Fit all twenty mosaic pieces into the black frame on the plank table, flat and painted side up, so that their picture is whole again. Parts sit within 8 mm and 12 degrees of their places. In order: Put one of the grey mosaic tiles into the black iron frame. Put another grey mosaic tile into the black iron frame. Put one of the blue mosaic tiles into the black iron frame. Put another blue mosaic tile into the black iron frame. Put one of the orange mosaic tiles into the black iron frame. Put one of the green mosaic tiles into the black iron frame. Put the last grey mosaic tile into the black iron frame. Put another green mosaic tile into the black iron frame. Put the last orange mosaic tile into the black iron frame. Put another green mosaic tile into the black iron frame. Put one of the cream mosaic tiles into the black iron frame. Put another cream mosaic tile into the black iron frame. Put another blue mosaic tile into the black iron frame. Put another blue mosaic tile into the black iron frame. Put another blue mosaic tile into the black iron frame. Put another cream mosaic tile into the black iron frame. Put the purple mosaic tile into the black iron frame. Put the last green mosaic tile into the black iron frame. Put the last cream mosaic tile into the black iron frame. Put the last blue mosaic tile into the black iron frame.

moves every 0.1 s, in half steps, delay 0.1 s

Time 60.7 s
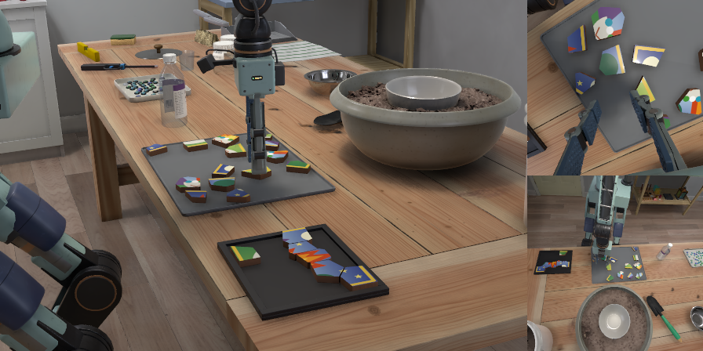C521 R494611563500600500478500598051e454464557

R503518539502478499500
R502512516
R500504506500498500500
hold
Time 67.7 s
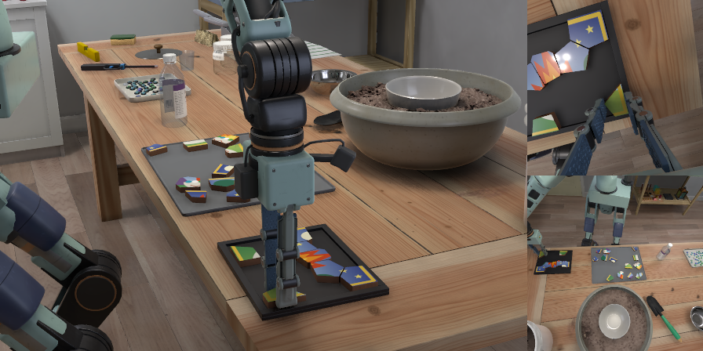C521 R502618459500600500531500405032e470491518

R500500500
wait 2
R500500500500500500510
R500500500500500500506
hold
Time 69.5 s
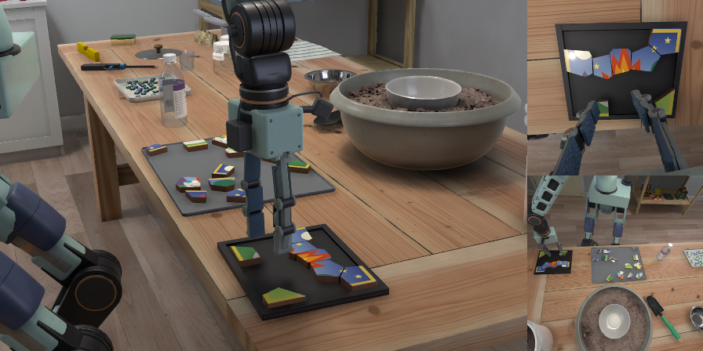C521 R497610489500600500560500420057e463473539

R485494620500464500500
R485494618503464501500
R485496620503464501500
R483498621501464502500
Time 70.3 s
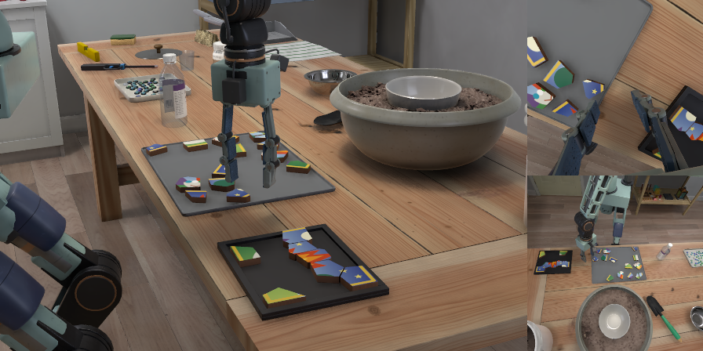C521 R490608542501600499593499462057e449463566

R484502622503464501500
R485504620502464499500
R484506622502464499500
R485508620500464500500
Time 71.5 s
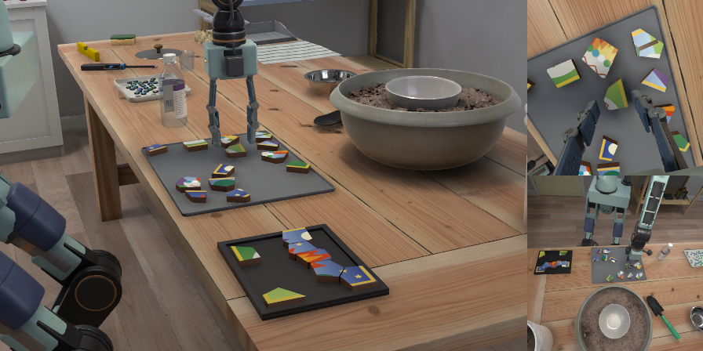C521 R482614602500600500597500524057e434472593

hold
hold
R500508500
R500518500
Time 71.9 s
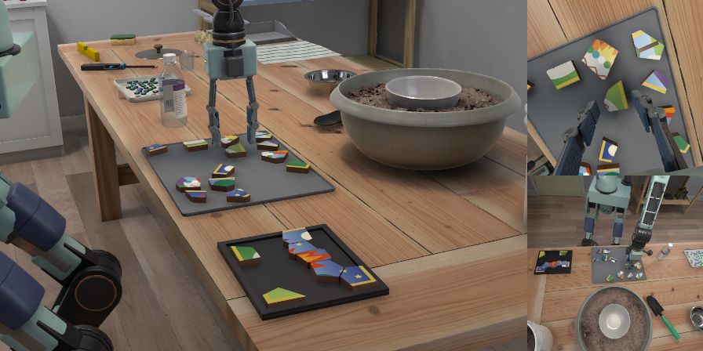C521 R482614602500600500597500524057e434472593

R500520500
R500514500500500500474
hold
hold
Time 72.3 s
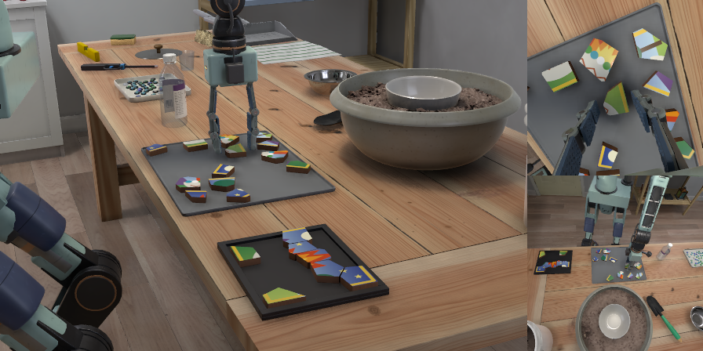C521 R482618602500600500597500524049e435474594

hold
hold
hold
R500498500502500499492
R500486500
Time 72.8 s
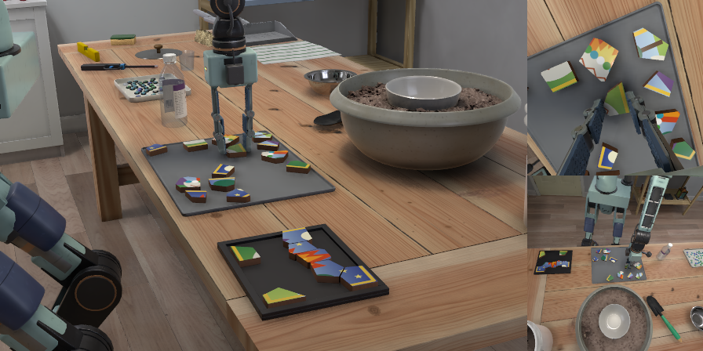C521 R482618602500600500597500524038e436474594

R499474498500498500500
R500472489498492501500
R503478473498482501500
R506482451500468500500
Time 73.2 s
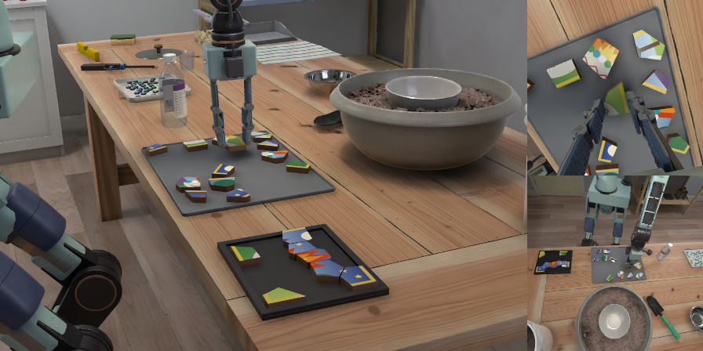C521 R482613601500600500596500528037e435470591

R508482432500454500500
R510484414501442502500
R511486400499432503500
R513488393499428503500
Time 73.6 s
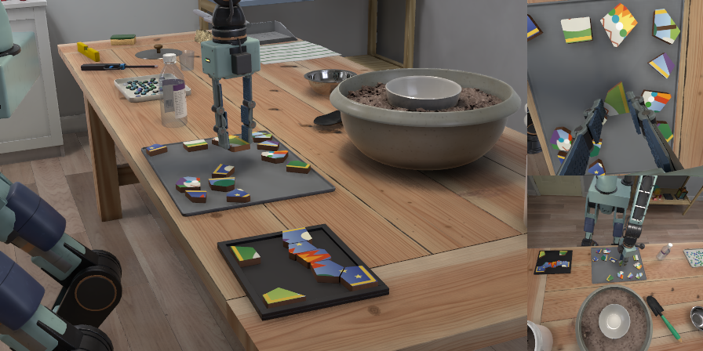C521 R484609585500600500579500561037e442463576

R514490395500428500500
R512492396500430500500
R510494397498430501500
R512496396498428501500
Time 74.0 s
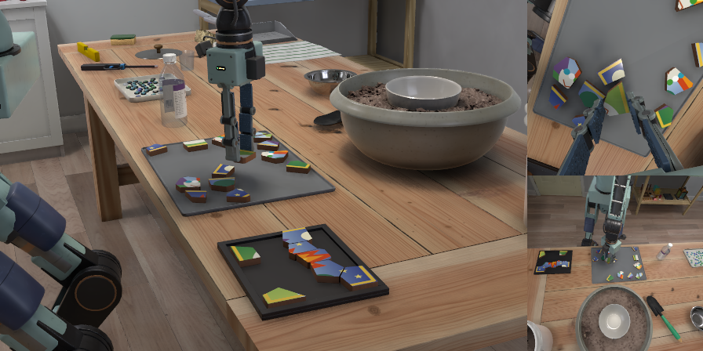C521 R487607562500600500537500593037e449459556

R512496396500428500500
R511496399501430502500
R511498399498430501500
R512500396498428501500
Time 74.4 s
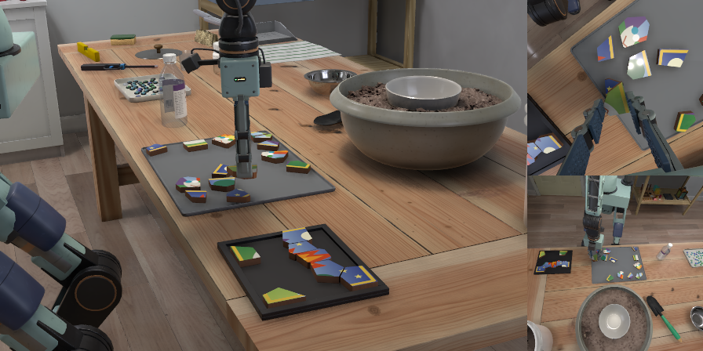C521 R489606539500600500484500599037e452458536

R512500396500428500500
R513502398500430500500
R512504396500428500500
R513504398500428500500e488516413
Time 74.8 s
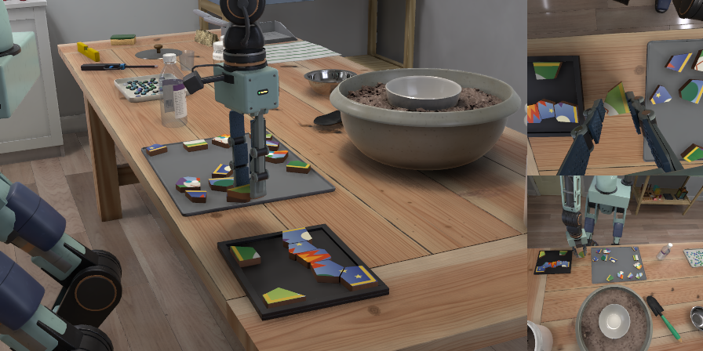C521 R492607517500600500435500576037e451460515

R512504396499428498500e484518414
R511506399499430498500e482524413
R512508396500430500500e479528412
R513510398500428500500e476534415
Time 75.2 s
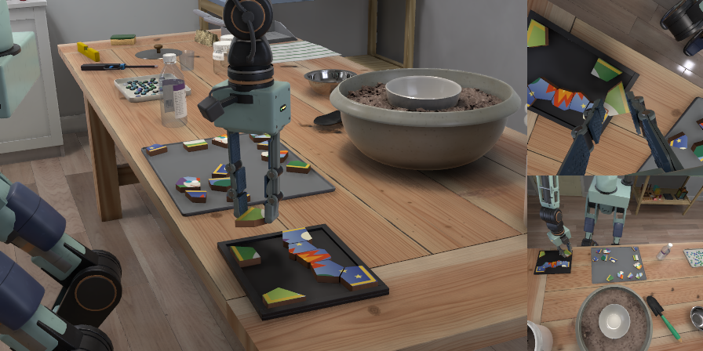C521 R495608494500600500405500532037e447465495

R513512400499430498500e474538420
R511514411499438498500e478540431
R507516425499448498500e483536445
R505516449499464498500
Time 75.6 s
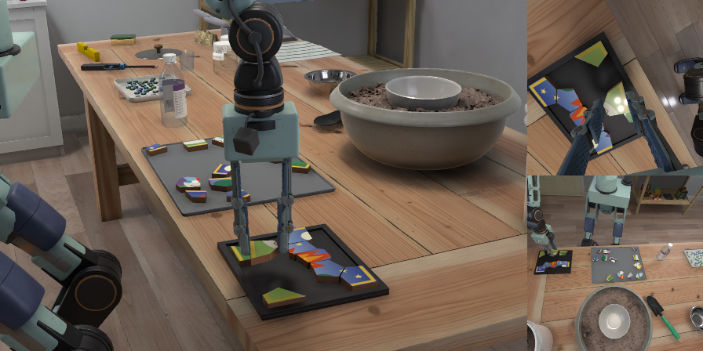C521 R497611473500600500401500483037e442474479

R504514469497478499500
R503508484497488499500
hold
R501500502500500500500
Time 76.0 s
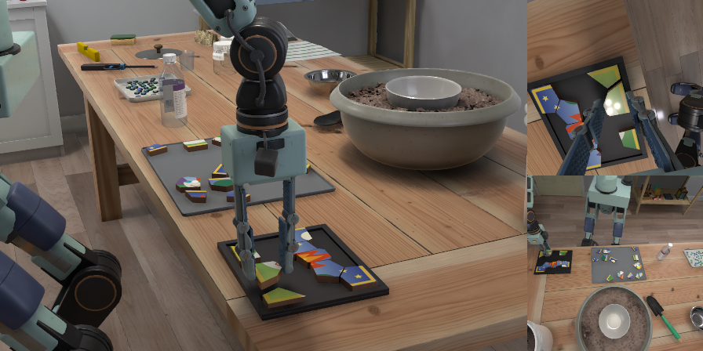C521 R498613467501600500405501468037e442476477

R501500502
hold
R499500498
R499502498
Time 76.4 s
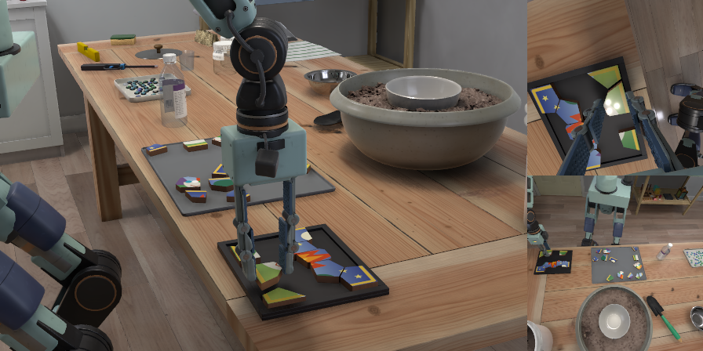C521 R498613467500600500405500469037e442477477

R499506498
R500508500
R500508500
R502508499
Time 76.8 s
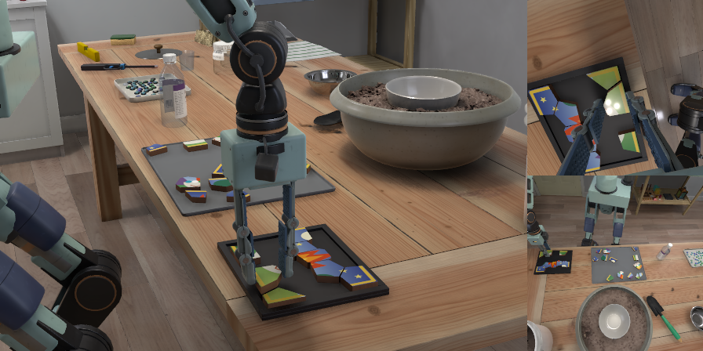C521 R498615467500600500405500469037e442478476

R500508500
R500508500
R500508500
R500508500
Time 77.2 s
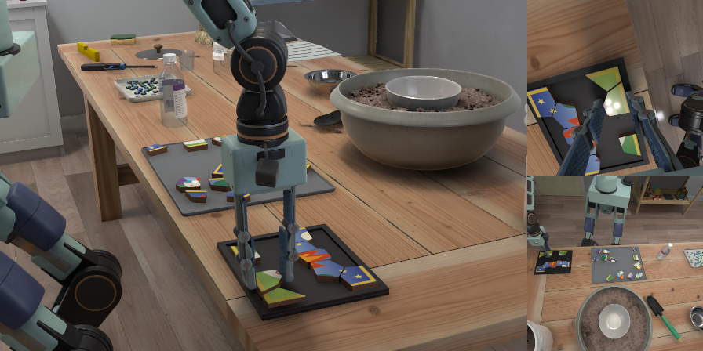C521 R498617467500600500405500469037e443479476

hold
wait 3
R500502500500500500510
R500502500500500500506
hold
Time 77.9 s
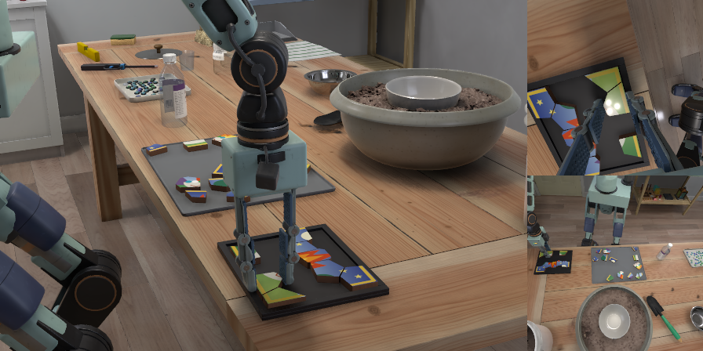C521 R498617467500600500405500469039e443479476

hold
R500492500
R500480500
R500476506500504500500
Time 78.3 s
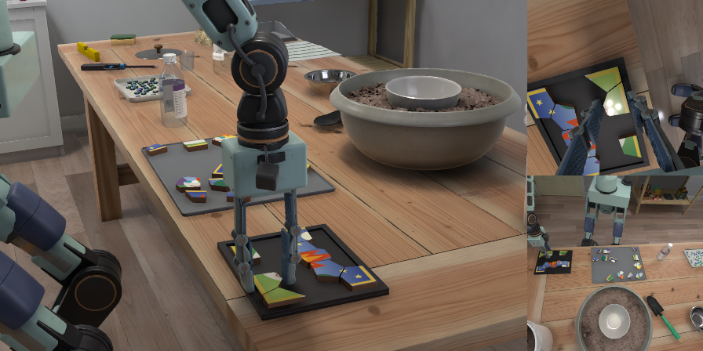C521 R498616467500600500405500469044e443478477

R501480521500508500500
R503482545500518500517
R503482573501530502500
R503482599501538502500
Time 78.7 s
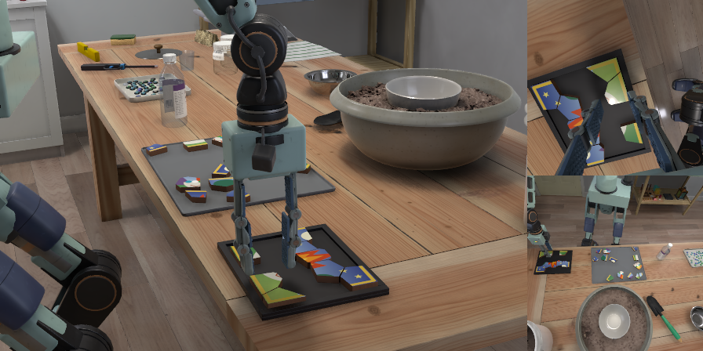C521 R498612474500600500402500479050e444473483

R505486615500546500500
R505490623500550500500
R505492628500552500500
R505494628501552502500
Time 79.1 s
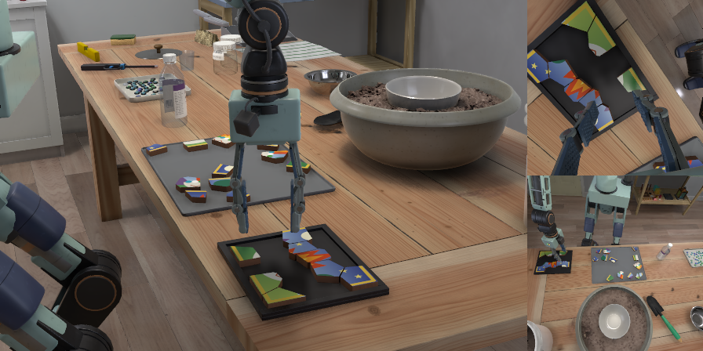C521 R499609500501600500401501513061e451465502

R505494628501552502500
R504496626500552500500
R505498628500552500500
R506500630502552499500
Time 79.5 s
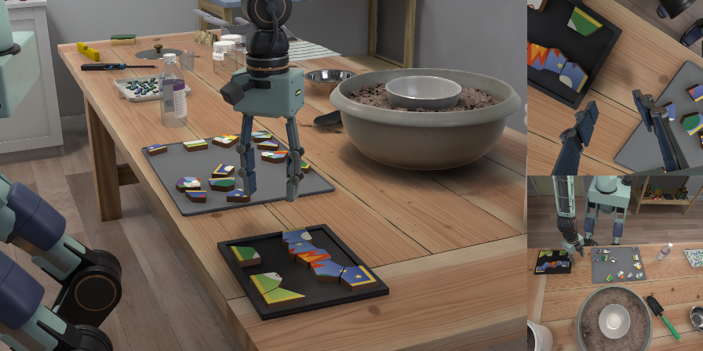C521 R500608527500600500414501550061e456463524

R506502630502554499500
R505504628500554500500
R506506625500552500500
R505508628500550500500
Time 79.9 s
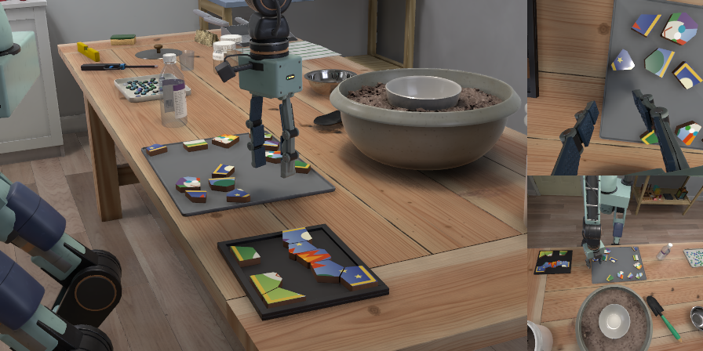C521 R501608555500600500440500580061e457465546

R505510628502552499500
R505514621502548499500
R504514601500542500500
R503516580500532500500
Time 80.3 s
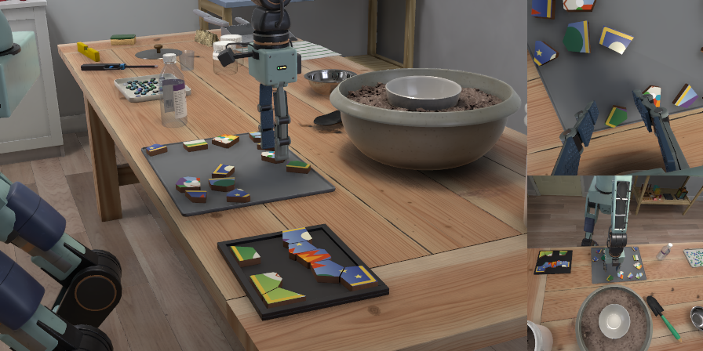C521 R502611582500600500473500596061e455471566

R502516552502522499500
R502512529502512499500
hold
R501502502
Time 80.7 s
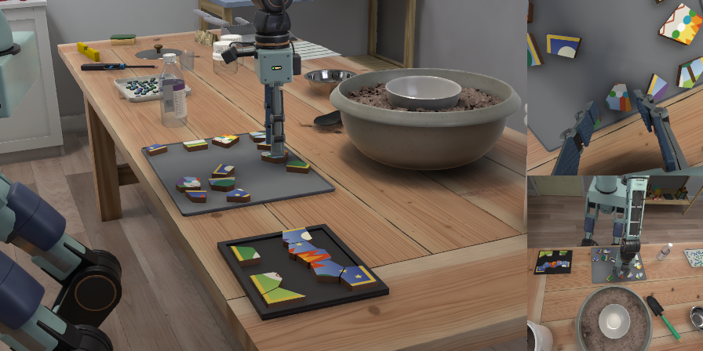C521 R503614592500600500487500599061e454474571

hold
hold
R499510498
R502518499
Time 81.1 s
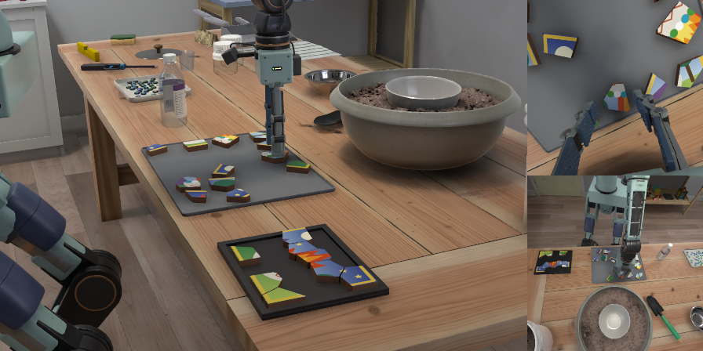C521 R503614592500600500487500599061e455475571

R502518499
R500512500500500500473
hold
R500504500
